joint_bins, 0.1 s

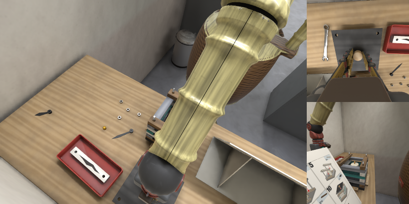R joints -4 43 29 64 0 43 -1, 729 54 80, 0 0 -100, 10 -100 0, 32. Torso joints 361. Base. Camera 813 66 695, -48 -27 -83, -60 80 8

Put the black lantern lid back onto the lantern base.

128 118 127 133 128 133 128 0 128 128 128 128
